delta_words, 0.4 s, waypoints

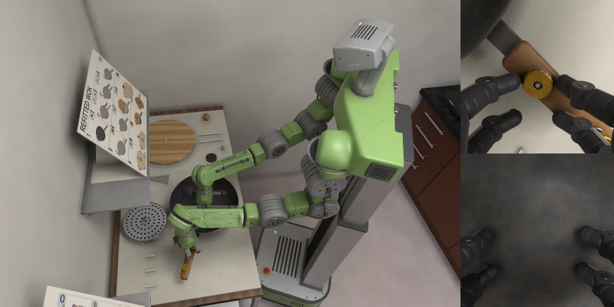R -82 1297 731, -1 100 0, -1 0 -100, 70, tips 18 -43 146, 18 43 146, -18 43 146, -18 -43 146. L -136 1226 511, 0 100 0, 56 0 -83, 29, tips 18 23 146, 18 -23 147, -18 -22 146, -18 22 147. Base. Camera 1327, 2 78 63, 100 -2 0

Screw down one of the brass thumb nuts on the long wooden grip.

R right 3 down 13 away 1 tipright 1 close 2t500500500i500498502m500501500r500507501 L right 13 down 1 near 7 ccw 54 open 1t500500500i500500500m500500500r500500500 B500500500
